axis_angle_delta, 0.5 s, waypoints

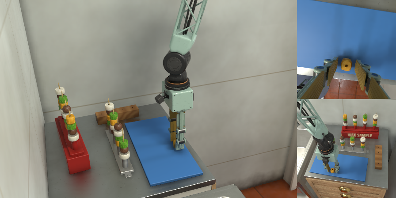R 405 525 941, 0 -1 -100, 100 -2 0, 51. Camera -581 931 1689, 85 -25 -47, -30 -95 -3

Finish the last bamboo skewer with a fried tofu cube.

position: 0.0 0.0 -0.6; rotation: 0.81 -0.58 0.02 0.3; gripper: 2.4
